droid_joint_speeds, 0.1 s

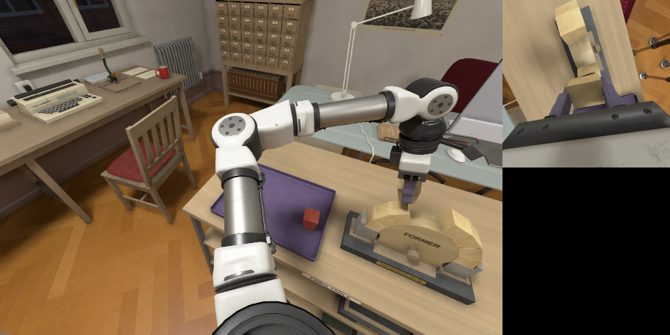R joints -28 101 76 102 67 86 33, 660 -264 241, -10 -29 -95, -94 34 0, 50. Torso joints 621. Base. Camera 250 21 618, 70 19 -68, 26 -97 0

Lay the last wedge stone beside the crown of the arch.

[0.07, -0.11, 0.21, 0.22, 0.25, -0.37, -0.45, 0.66, 0.000, 0.000, 0.000, 0.00]
